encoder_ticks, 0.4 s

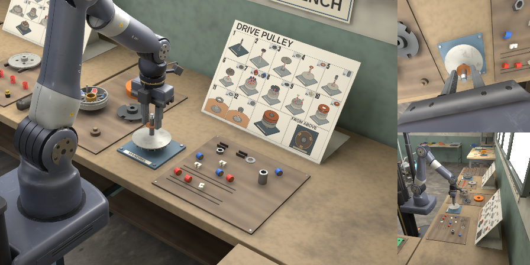R joints 1 22 106 0 52 -6, 414 -11 88, -1 0 -100, 8 -100 0, 33. Torso joints 447. Base. Camera -681 -969 1000, 68 49 -54, 61 -79 5
2064,2303,3255,2049,2638,1978,33,447,0,0,2048

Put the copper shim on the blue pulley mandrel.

2064,2342,3275,2049,2579,1978,23,447,0,0,2048
